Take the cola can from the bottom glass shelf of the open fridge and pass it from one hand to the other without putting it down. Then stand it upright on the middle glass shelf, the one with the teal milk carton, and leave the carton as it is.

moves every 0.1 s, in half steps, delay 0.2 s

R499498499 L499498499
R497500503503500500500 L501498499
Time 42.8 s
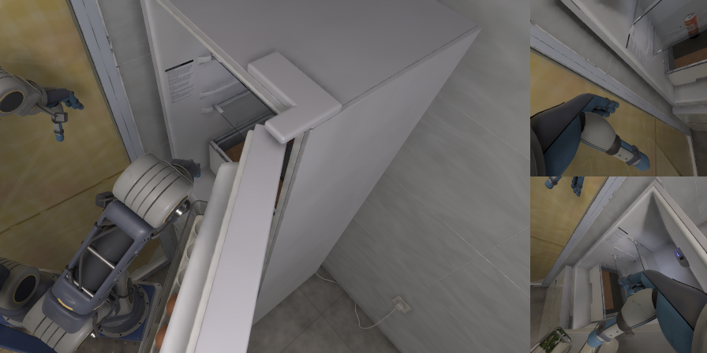C556 R475645335500600500510500600081t513490603i518589604m503590605r489590602e434663283 L404658388500600500491500400081t513510603i518411604m503411605r489410602e354656311

R493504513506502500500 L503498500500500497500
R485510528511506500500 L508500503500500494500
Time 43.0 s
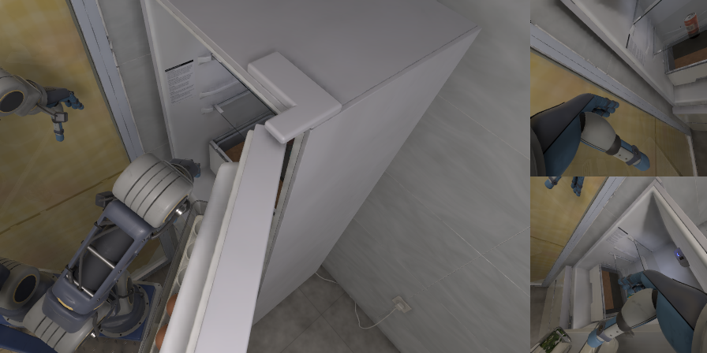C556 R475645335500600500510500600081t513490603i518589604m503590605r489590602e434663283 L404658388500600500491500400081t513510603i518411604m503411605r489410602e355656312

R478516549518510502500 L514500509499498493500
R472524566523512503500 L520498512497498489500
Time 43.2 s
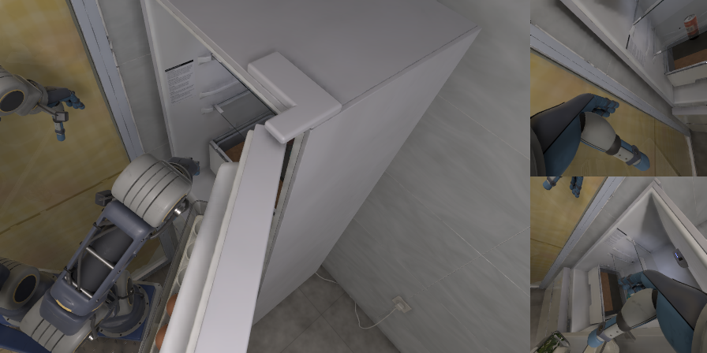C556 R474646339500600504512496599081t513490603i518589604m503590605r489590602e432663281 L405658389502600500491500400081t513510603i518411604m503411605r489410602e355656312

R469532580527514505500 L524498513497498486500
R469538586531518506500 L529500516499496484500
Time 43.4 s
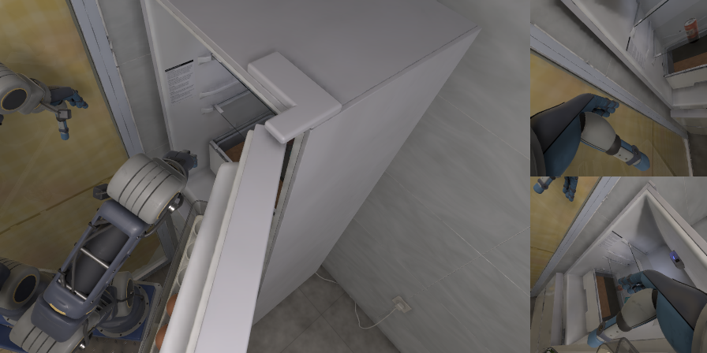C556 R470650349499599515518485597081t513490603i518589604m503590605r489590602e429664277 L408658391507600499492499400081t513510603i518411604m503411605r489410602e355656314

R472542589531520506500 L534500520499496482500
R476548587531520506500 L538500522497496480500
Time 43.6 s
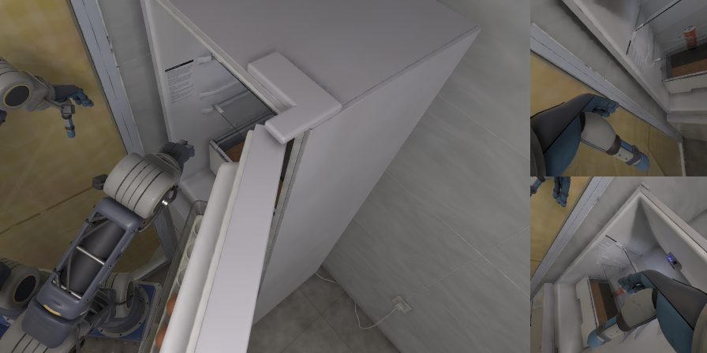C556 R467653356498597524523477595081t513490603i518589604m503590605r489590602e425666273 L411658392512599498493499400081t513510603i518411604m503411605r489410602e356656316

R480552586531520509500 L539502523496496479500
R486556586531520512500 L541504525497498477500
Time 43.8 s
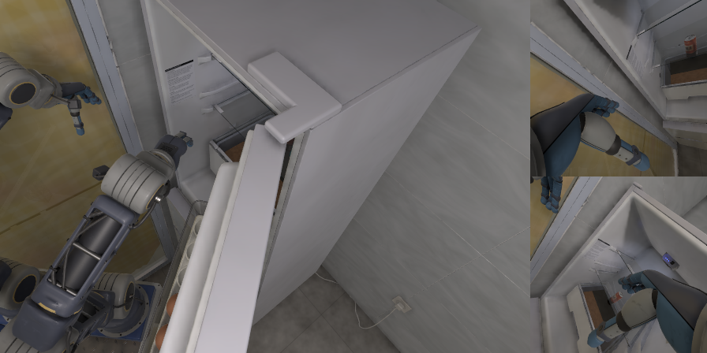C556 R464660369498593537533465588081t513490603i518589604m503590605r489590602e421667270 L417659395521598497495498400081t513510603i518411604m503411605r489410602e357656319

R492558583530520513500 L541504525497498477500
R496562582527522513500 L541504525499496479500
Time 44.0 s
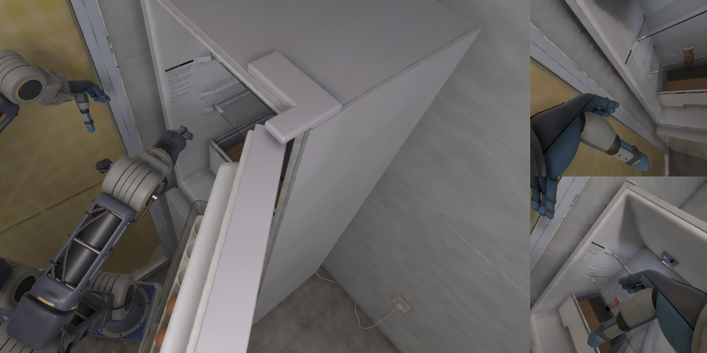C556 R463666379497588548541458581081t513490603i518589604m503590605r489590602e419667270 L421659398529596496495497400081t513510603i518411604m503411605r489410602e357656322

R502566579527522513500 L542504523499496479500
R506570575527522516500 L542506523497496477500
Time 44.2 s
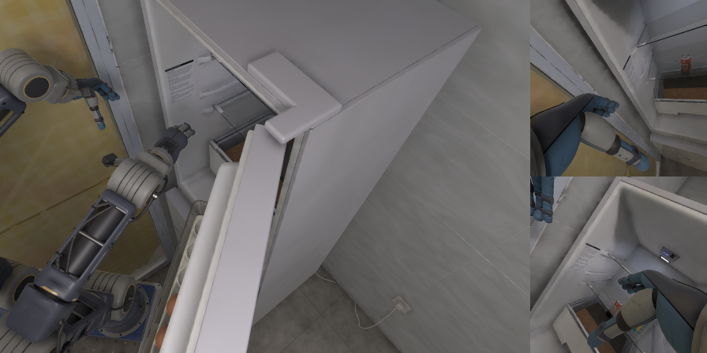C556 R462671387497584554548454575081t513490603i518589604m503590605r489590602e416666272 L425659401535594496496497400081t513510603i518411604m503411605r489410602e358656324

R510572574525522517500 L541508525499498476500
R516576571524522519500 L542508526500498477500
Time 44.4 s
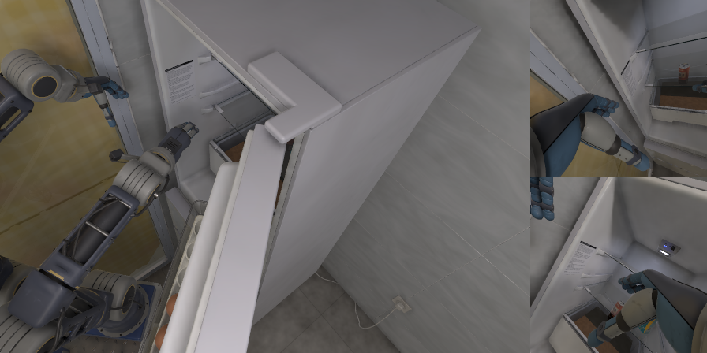C556 R463679395496578562556450566081t513490603i518589604m503590605r489590602e416664276 L430660403543590496497496400081t513510603i518411604m503411605r489410602e359656326

R520578567522522520500 L541510525499496479500
R525578563522522520500 L542510523499498479500
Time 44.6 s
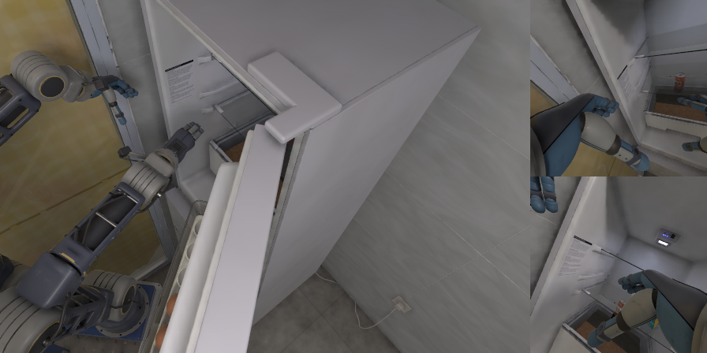C556 R465688404496572569565449556081t513490603i518589604m503590605r489590602e418662282 L435661407550586496498496400081t513510603i518411604m503411605r489410602e359657328

R527580560521522521500 L541512525500498477500
R530582557521522521500 L541514525500498477500
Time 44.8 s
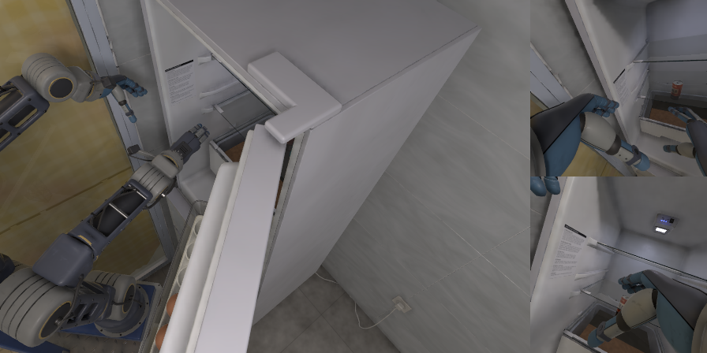C556 R468697411497566575574451546081t513490603i518589604m503590605r489590602e422659290 L440662410557582496498496400081t513510603i518411604m503411605r489410602e360657330

R532584556521520521500 L541514525499498476500
R536582554519520523500 L541516525500498477500
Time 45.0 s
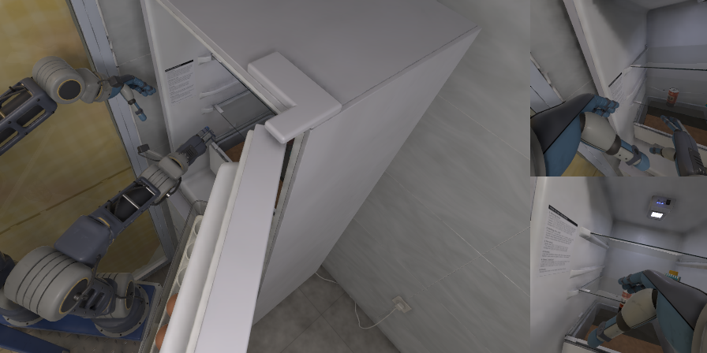C556 R472708420498558581583455534081t513490603i518589604m503590605r489590602e426657301 L446664413566575496499496400081t513510603i518411604m503411605r489410602e361657332

R542580551519522523500 L544518525500498477500
R552576547521522521500 L544518525500498477500
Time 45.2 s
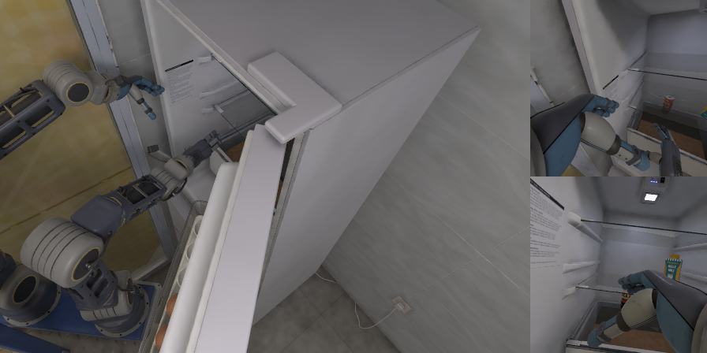C556 R475715425499554584587459527081t513490603i518589604m503590605r489590602e425656317 L450666416571571496499496400081t513510603i518411604m503411605r489410602e362658334

R562572543522522520500 L542518523500498477500
R570566541522522520500 L542522523502498479500
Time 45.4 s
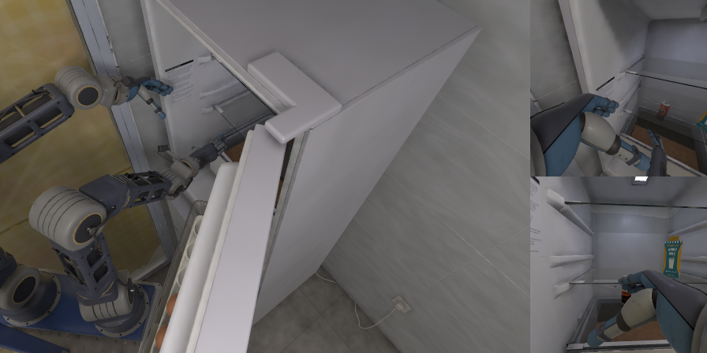C556 R482726432503546589593466514081t513490603i518589604m503590605r489590602e422659335 L456668420578563497500496400081t513510603i518411604m503411605r489410602e363658337

R579560535521522519500 L541524525502498479500
R586552528521522516500 L542526526502498479500
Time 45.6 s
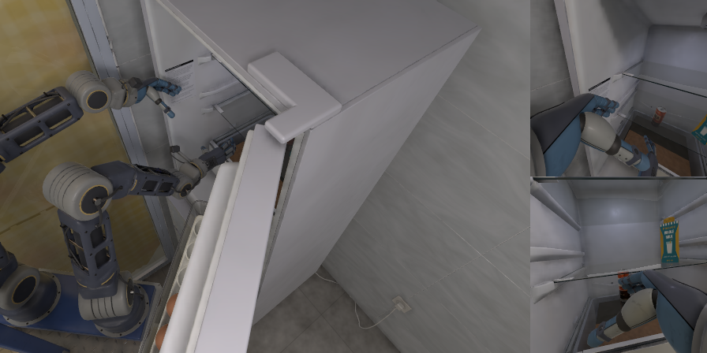C556 R488731435506540591596471506081t513490603i518589604m503590605r489590602e422664350 L460670422582558498500496400081t513510603i518411604m503411605r489410602e364659340

R592544522521522516500 L544526525502498476500
R596536518520522514500 L541530525503498477500
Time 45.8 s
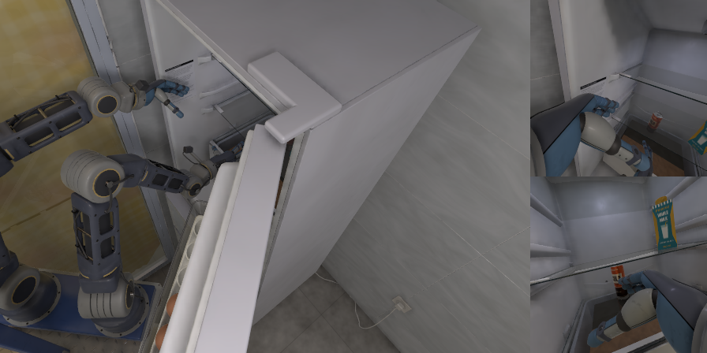C556 R498737439511533594597477496081t513490603i518589604m503590605r489590602e425670362 L465673425586551499500496400081t513510603i518411604m503411605r489410602e366660343

R597532514520520512500 L539530526503498480500
R597530514520520512500 L538530522503500480500
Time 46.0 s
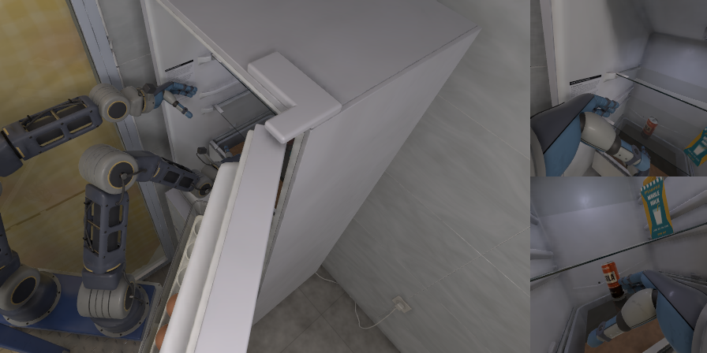C556 R512742442519526595598485485081t513490603i518589604m503590605r489590602e430676369 L471677429591541500501498400081t513510603i518411604m503411605r489410602e367661346

R599528513517520512500 L532528519503500483500
R590526513515518510500 L524522516503498486500
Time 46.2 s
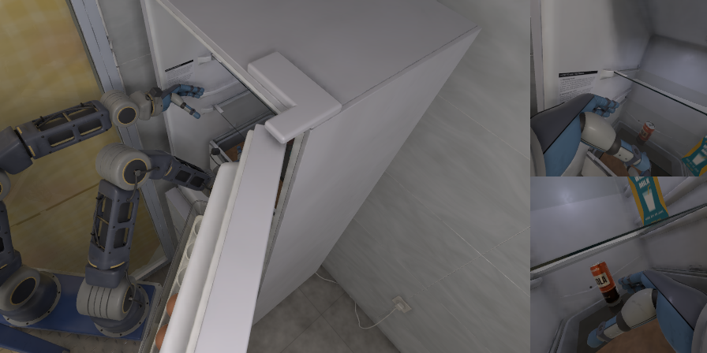C556 R520745443523521595597489478081t513490603i518589604m503590605r489590602e436682375 L474679431593536500501498400081t513510603i518411604m503411605r489410602e370663350

R578522511514516509500 L521516510502500487500
R558516508511512506500 L515512507500500492500
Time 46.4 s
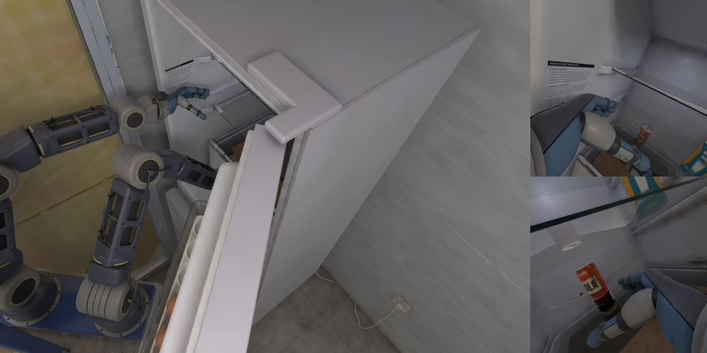C556 R533748445531515594595496470081t513490603i518589604m503590605r489590602e442688379 L478682433595530501501500400081t513510603i518411604m503411605r489410602e371664353

R537510503507508504500 L507506504501500496500
R517504500506504503500 L503502500
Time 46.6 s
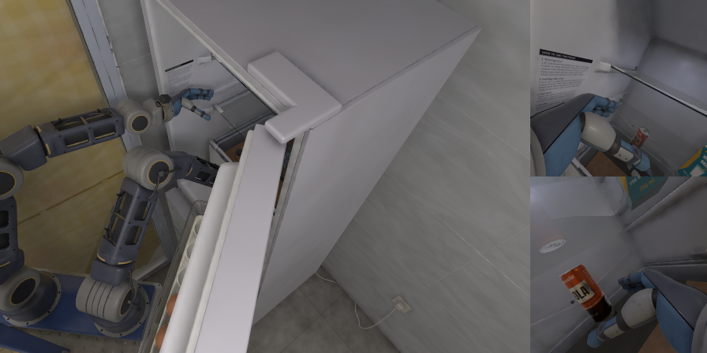C556 R538750446533513593594498467081t513490603i518589604m503590605r489590602e446692381 L479683434596528501501499400081t513510603i518411604m503411605r489410602e372665355

R504498499
L500498497
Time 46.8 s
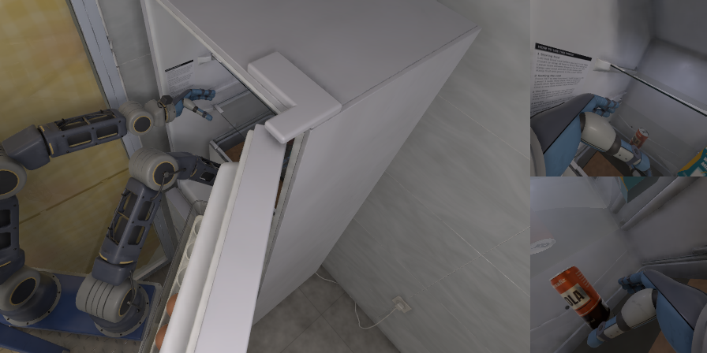C556 R540751446535511593594500465081t513490603i518589604m503590605r489590602e447694382 L480684435596527501501500400081t513510603i518411604m503411605r489410602e372666356

hold
hold
hold
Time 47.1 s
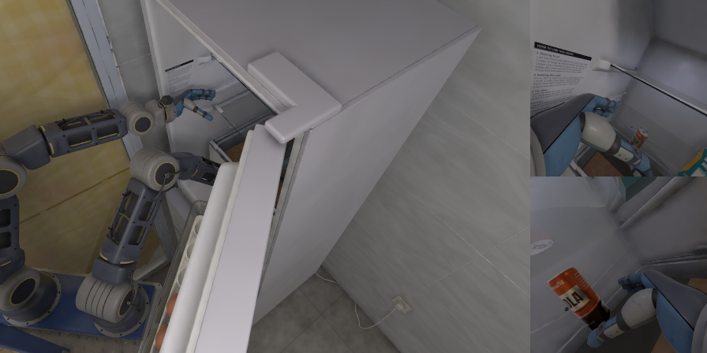C556 R540750446535511593594500465081t513490603i518589604m503590605r489590602e447694382 L480684435596527501501500400081t513510603i518411604m503411605r489410602e373666356

hold
R497496497 L497496494
hold
R499496496
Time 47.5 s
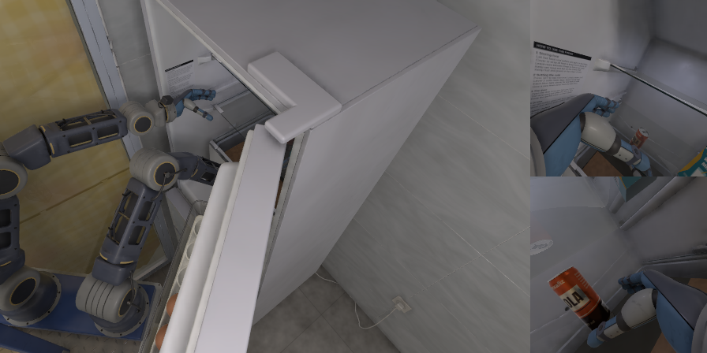C556 R540750446535511593594500465081t513490603i518589604m503590605r489590602e447694382 L480684435596527501501500400081t513510603i518411604m503411605r489410602e373666356

hold
hold
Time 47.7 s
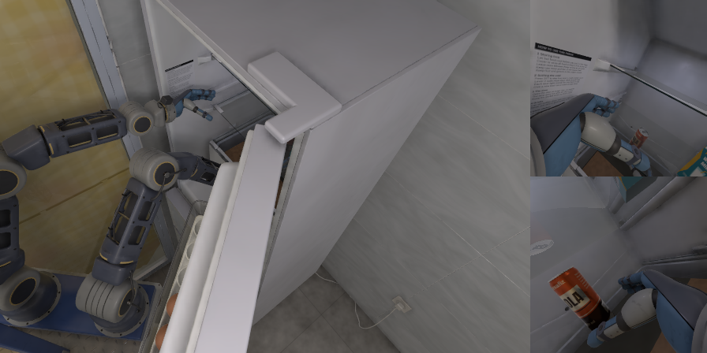C556 R540750446535511593594500465081t513490603i518589604m503590605r489590602e447694382 L480684434596527501501500400081t513510603i518411604m503411605r489410602e373666355

R504498507i500499500r500497500
R511498520500498500500t500509503i500495502m500497501
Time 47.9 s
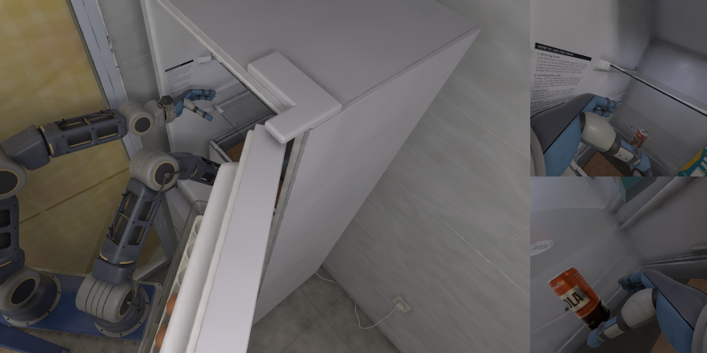C556 R540750446535511593594500465081t513490603i518589604m503590605r489590602e447694382 L480684434596527501501500400081t513510603i518411604m503411605r489410602e373666356

R525500540500496500500t500503501i500497501m500497500r500497500
R536500554500494500500t500513503i500491502m500495500
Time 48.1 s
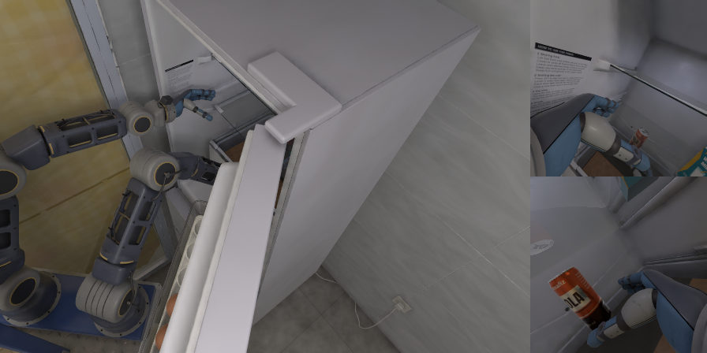C556 R542750448534511593594500465081t513491604i518587605m503589605r490588602e448695382 L480684434596527501501500400081t513510603i518411604m503411605r489410602e373666356

R539502563500492500500t500498500i500501500m500498500
R533502563500492500500
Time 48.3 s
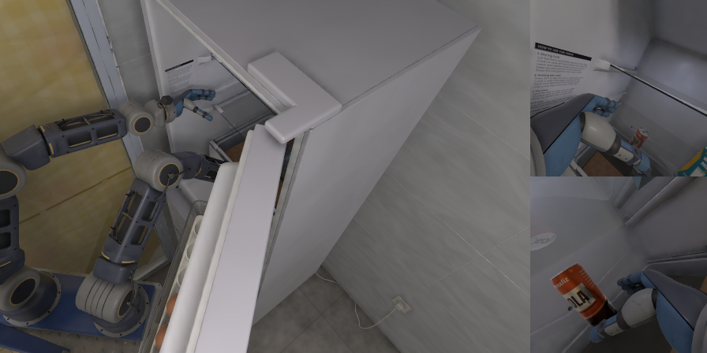C556 R546751455532511594595500468078t513495605i518584606m503586606r490587602e451699384 L480684435596527501501500400081t513510603i518411604m503411605r489410602e373666356

R523502547i500504499m500501500
R511498528501498499500e507530513 L497496497
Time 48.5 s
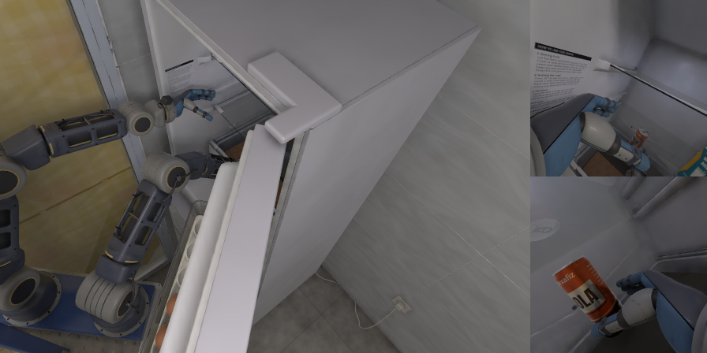C556 R550751464529511595596500471079t513494605i518586605m503586606r490586602e455705386 L480684435596527501501500400081t513510603i518411604m503411605r489410602e373666356

R503496511e500516508
Re499506504
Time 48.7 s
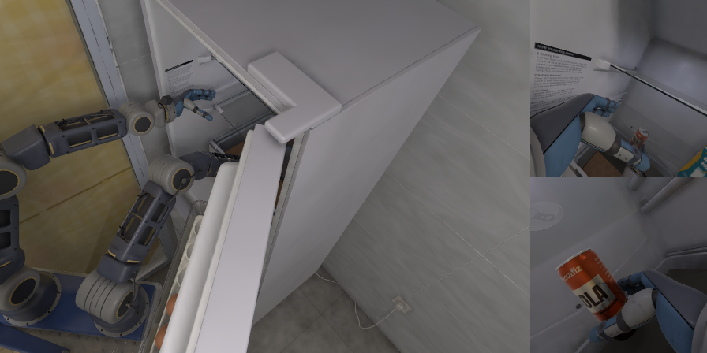C556 R551751466529511595596500471080t513493604i518585606m503586606r490586602e456708387 L480684435596527501501500400081t513510603i518411604m503411605r489410602e372666355

R500498497500500500500
hold
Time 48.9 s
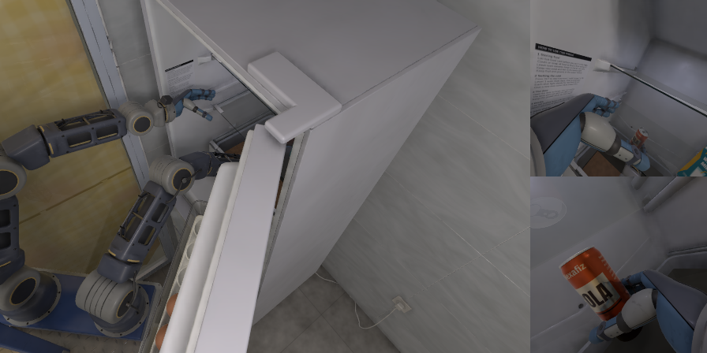C556 R551751466528511595596500472080t513493604i518584606m503586606r490586602e456708387 L480684434596527501501500400081t513510603i518411604m503411605r489410602e372666355

Rt500506501i500498500m500496500r500495500
Ri500498500
Rt500506500i500499499m500496500r500495500
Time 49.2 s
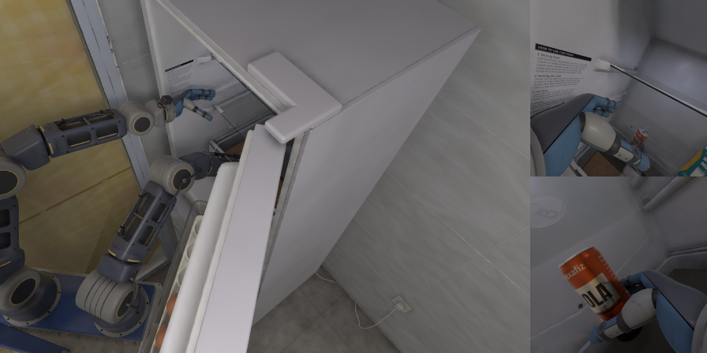C556 R551751466528511595596500472078t513494604i518583606m503586605r490586602e456709387 L480684434596527501501500400081t513510603i518411604m503411605r489410602e372666355

Ri500502499m500496500r500495500
Rt500503500m500495500r500495500
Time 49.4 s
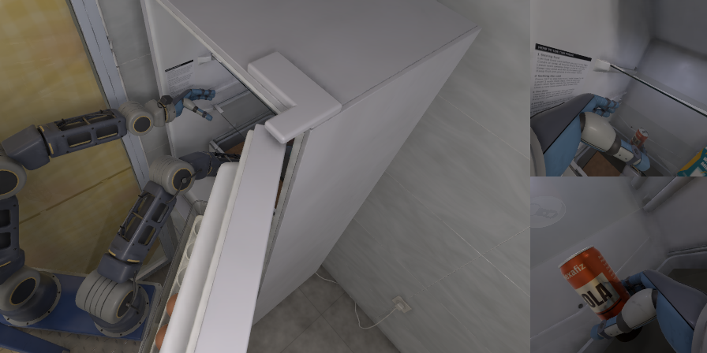C556 R551751466528511595596500472070t513498605i517579607m503583605r490582602e456709387 L480684435596527501501500400081t513510603i518411604m503411605r489410602e372666355

Rt500504500i500504498r500495500
Rt500505500i500508498m500495500r500495500
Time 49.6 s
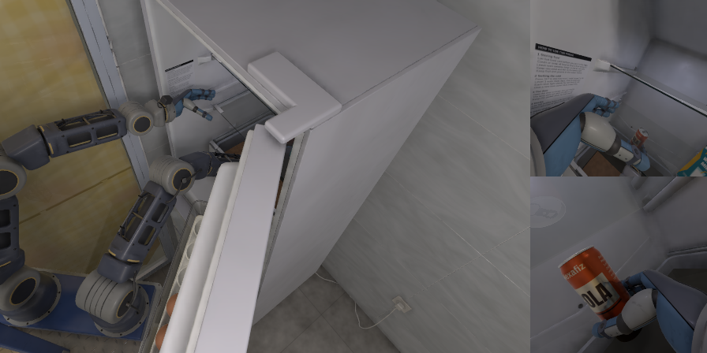C556 R551751466528511595596500472067t513500605i517579607m503580605r490579602e456709387 L480684435596527501501500400081t513510603i518411604m503411605r489410602e372666355

Rm500495500r500495500
Rt500504500m500495500r500495500
